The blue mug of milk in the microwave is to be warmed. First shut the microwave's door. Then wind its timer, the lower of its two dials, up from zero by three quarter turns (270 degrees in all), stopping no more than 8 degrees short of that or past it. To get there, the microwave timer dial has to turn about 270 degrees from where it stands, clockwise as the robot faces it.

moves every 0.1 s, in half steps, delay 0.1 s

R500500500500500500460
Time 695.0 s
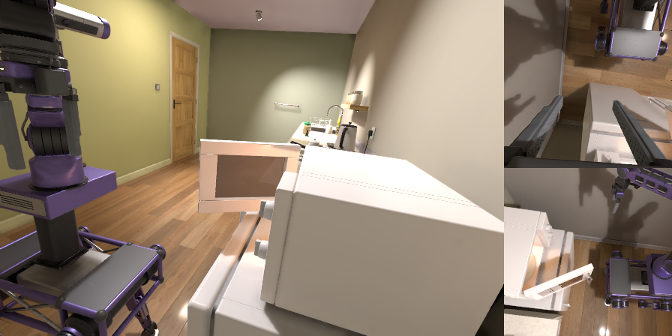C518 R416537341500600500523500597080e360465407

R509498505498496500460
R520496509496490499460
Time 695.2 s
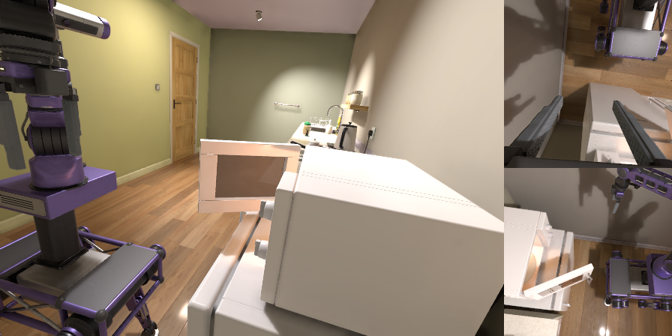C518 R417536341500600500521500598080e360465408

R533494517493484497500
R542494524493480495500
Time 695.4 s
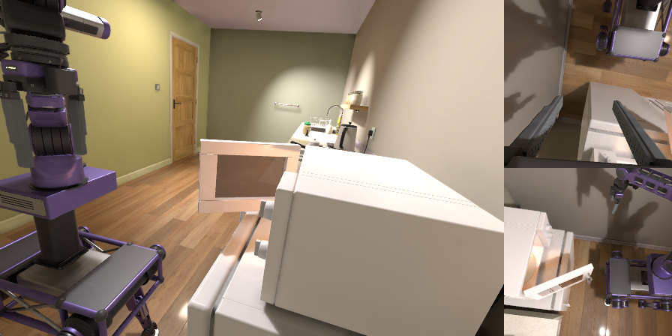C518 R420536343501600497516502599069e361465409

R554490532491476493460
R563488541489470494460
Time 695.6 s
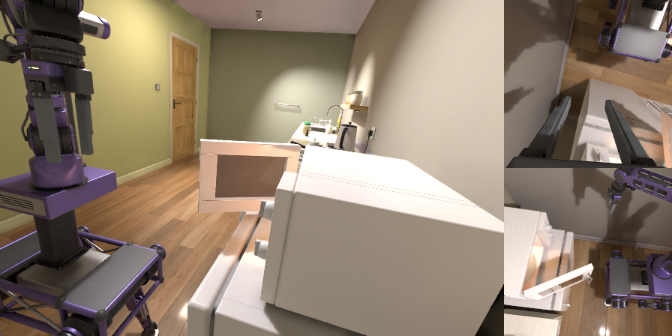C518 R426535346503600494507505600040e361465410

R570486550487466494460
R571486556487466492500
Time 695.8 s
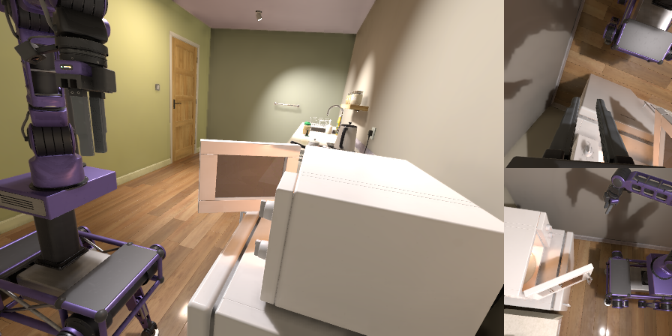C518 R434533351507599490494510599012e361464412

R570486560487466492500
R566488563487466494500
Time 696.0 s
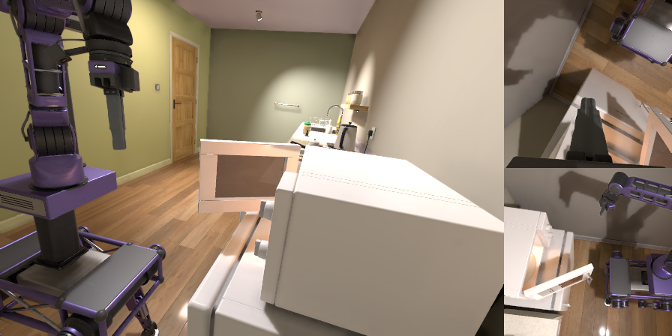C518 R442532358511598486481516597000e361464415

R567490569487466492500
R564490571487466492500
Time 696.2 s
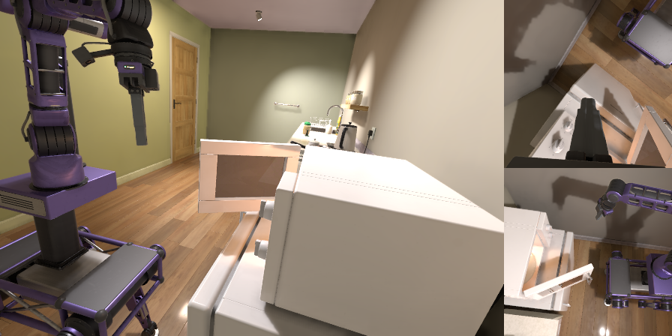C518 R449531365516597483469522593000e362463417

R560490574489466492500
R556492576489466494500
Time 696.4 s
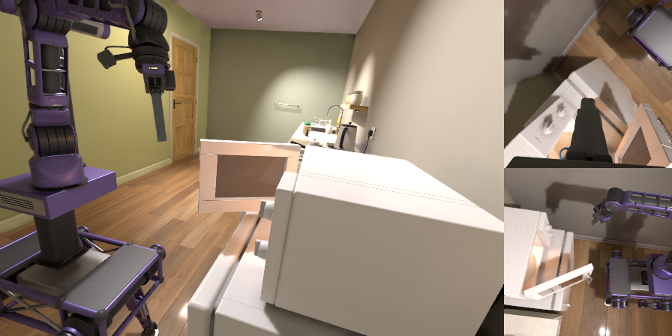C518 R456530373521596481458527587000e362463419

R553492581487464492500
R551492583487464492500
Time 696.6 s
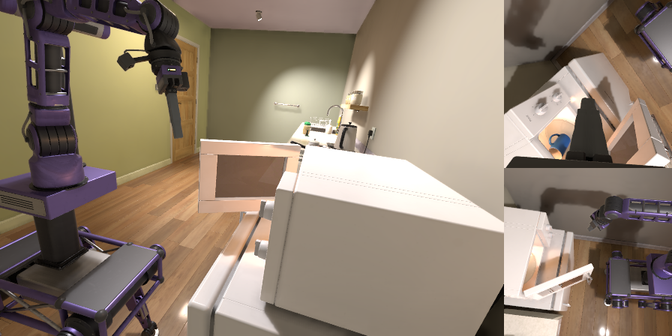C518 R462529382526594479447532579000e362463421

R547494584487466492500
R548498586487466494500
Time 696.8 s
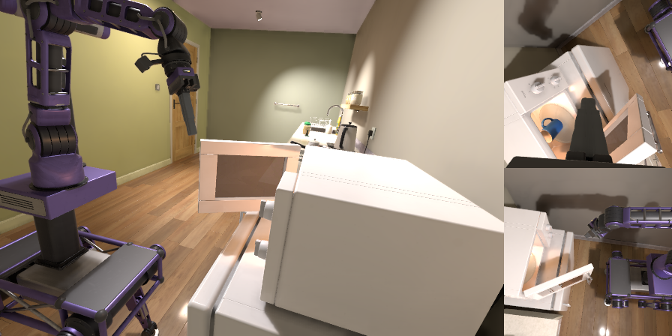C518 R468528391532592478438538569000e361463423

R544498588487466494500
R540500589489466492500
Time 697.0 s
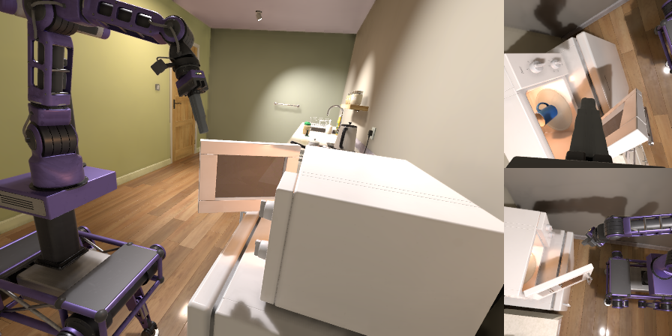C518 R473528401536590477431542558000e362463424

R537502594489466492500
R534504592487466492500
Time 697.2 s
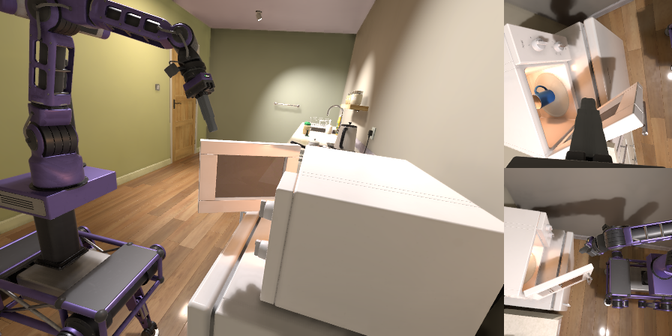C518 R477528411542588479425547547000e363463426

R531508594487466494500
R527510595487466494500
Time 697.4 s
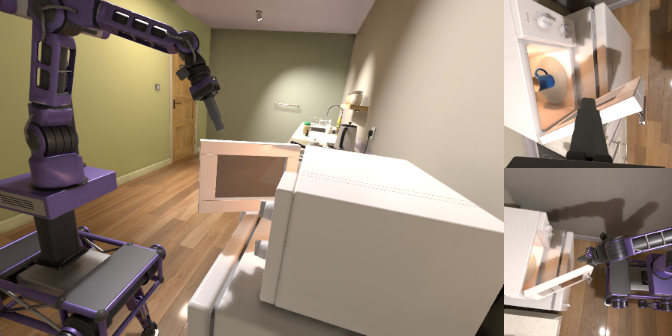C518 R480529422547586480421551534000e364463427

R522514588489468492500
R516518580491470493500
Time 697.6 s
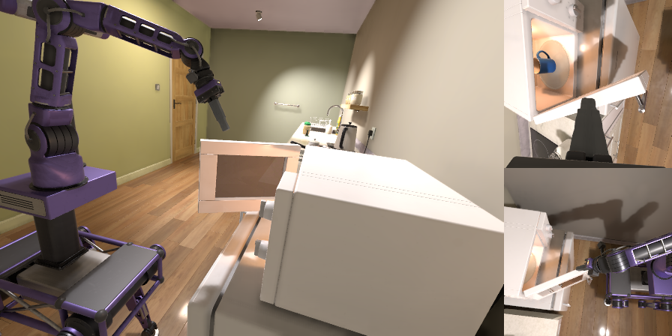C518 R483531432552584482419555521000e365463428

R510516563493476495500
R505516548493482497500
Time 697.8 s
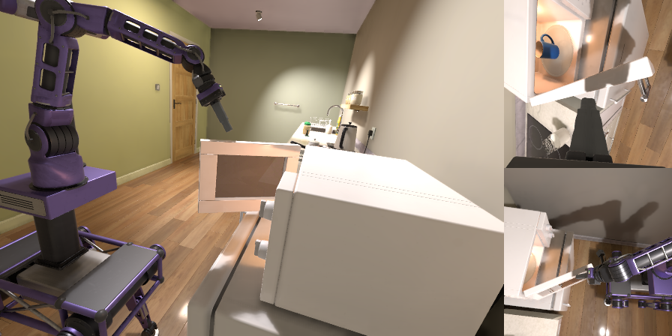C518 R484532439555582485418557512000e365463429

R502510528496490499500
hold
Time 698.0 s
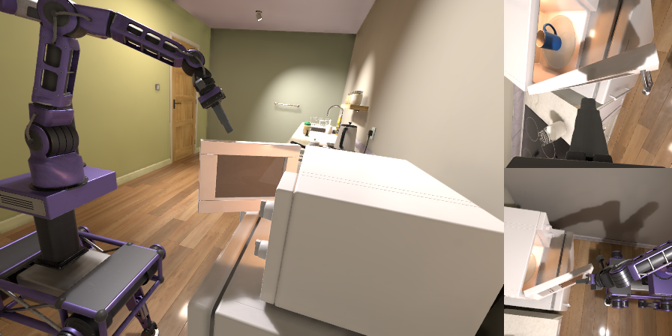C518 R484534443556582485418557507000e366463429

hold
hold
R500500500
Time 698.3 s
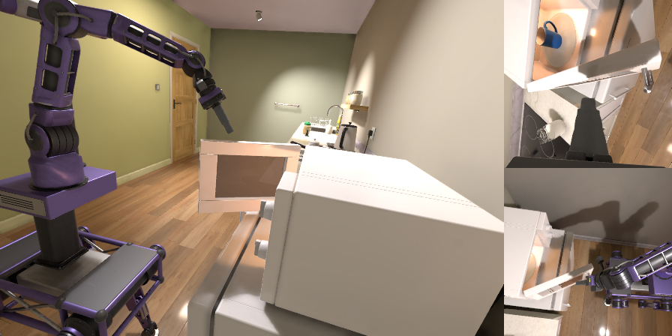C518 R485534443556582486418557507000e366463429

R500504500500498500500
R501516496498494500500
R503530491496490503500
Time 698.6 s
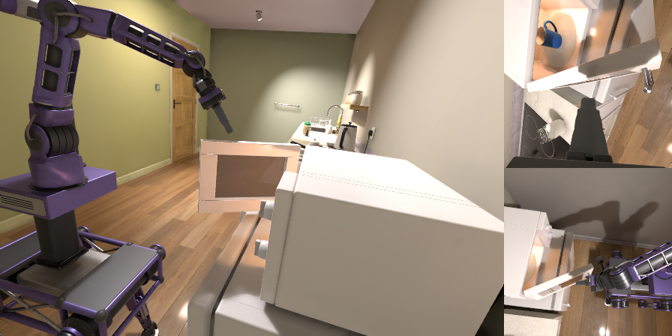C518 R485534443556581486418557506000e366463429

R504542487494486503500
R505544481492484501500
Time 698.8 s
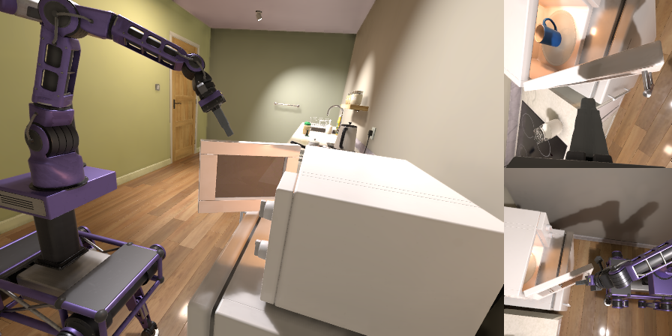C518 R485538442556582487417556501000e368464428

R507536467492484499500
R513522453489484496500
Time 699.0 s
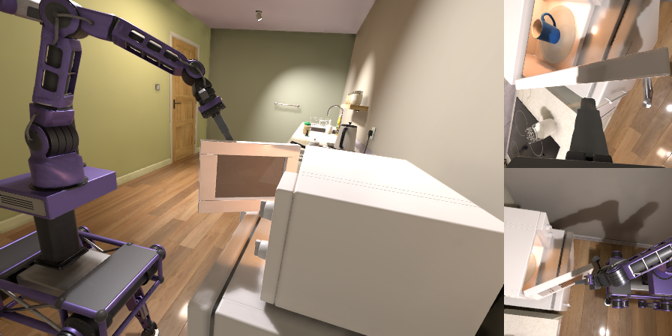C518 R486543439556582488417556494000e368464427

R522510444489484492500
R529504439488484488500
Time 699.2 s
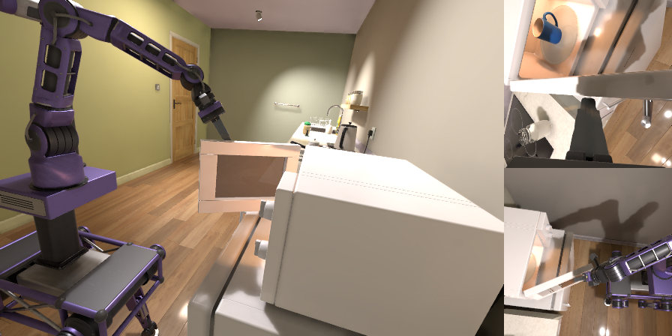C518 R487545434559580488419558487000e369464426

R540500429485482484500
R545496424483480480500
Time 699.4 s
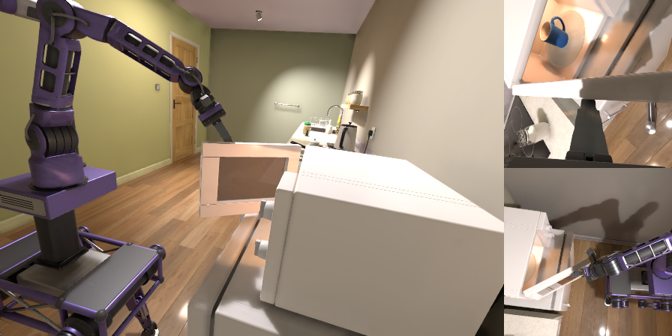C518 R491545427564576489423561479000e370465424

R548496420483478478500
R546496420480478477500
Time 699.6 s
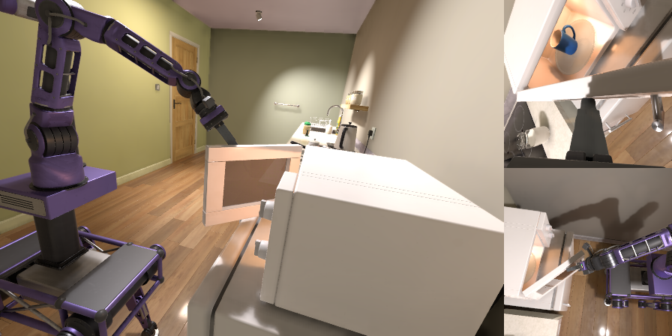C518 R496545418570570489430564468000e371466420

R544496420480478475500
R543498423478478475500
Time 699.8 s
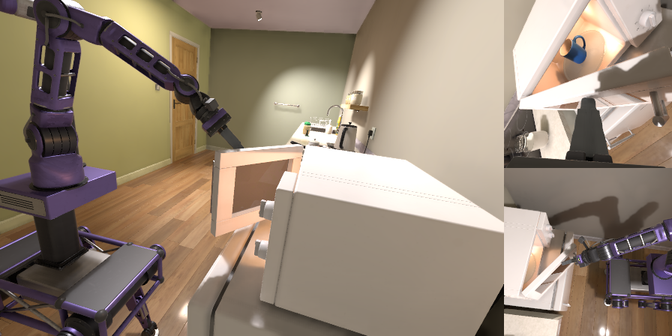C518 R501545409577563491440567458000e374467417

R543498425478482477500
R544498433476484477500
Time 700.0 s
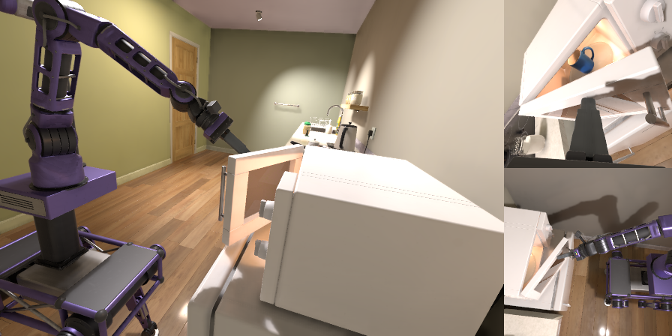C518 R506545400583555492450568447000e377469414

R541498437474488476500
R536496446474490478500
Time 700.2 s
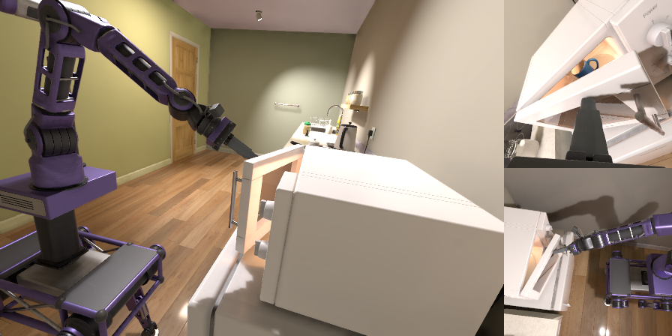C518 R511545393588547492459567438000e382471416

R532494455477494481500
R527498464482498487500
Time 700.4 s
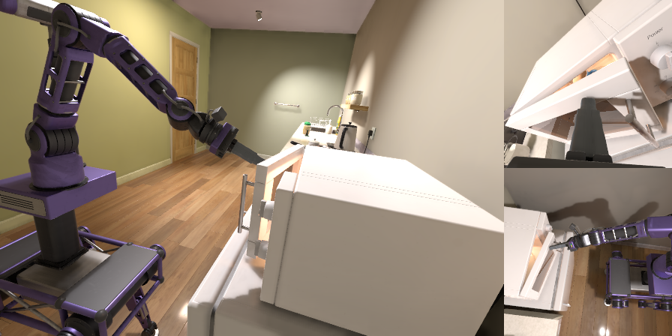C518 R515544387592539491466564431000e387473417

R527500476487500492500
R526500482493500495500
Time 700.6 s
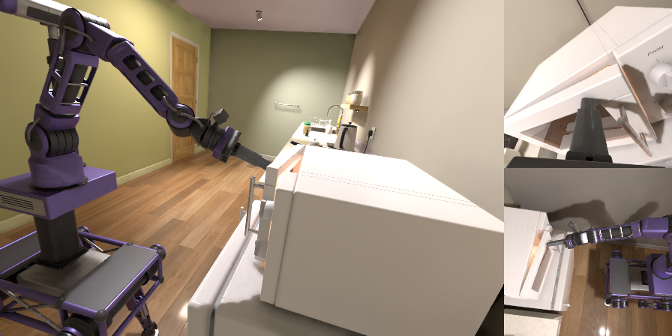C518 R518544384593535490469561427000e390475417

R523500488
R519500491
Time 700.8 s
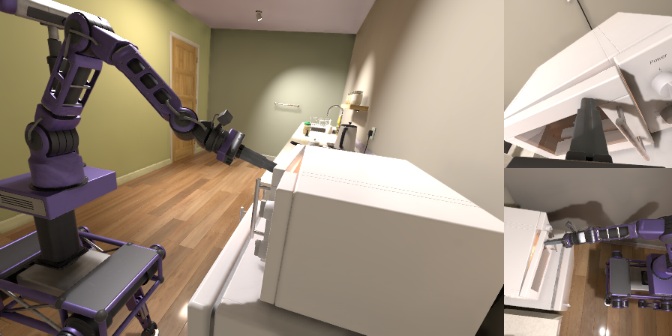C518 R520544382594533489470560425000e392477416

R517500493
R517500493
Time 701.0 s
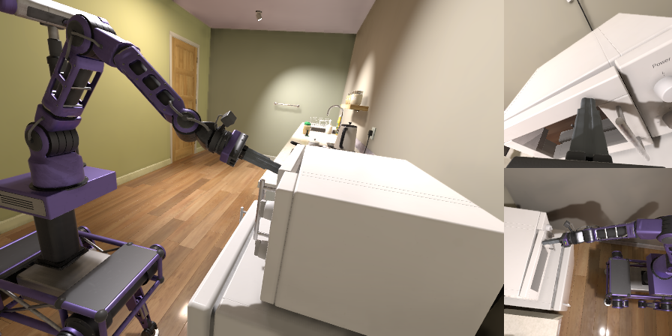C518 R522544381594533489471560425000e393477415

R521500493
R519500493
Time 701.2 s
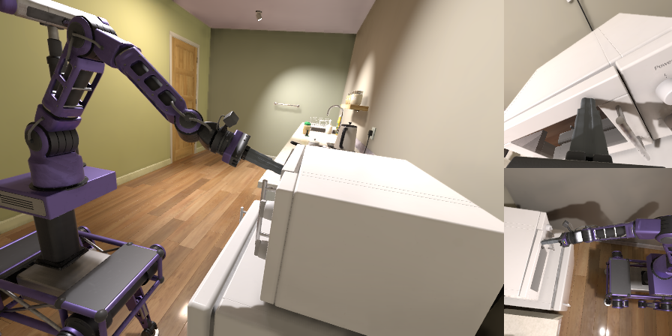C518 R524544381594533489471560425000e394478415

R500500500500500500510
R500504502500500500505
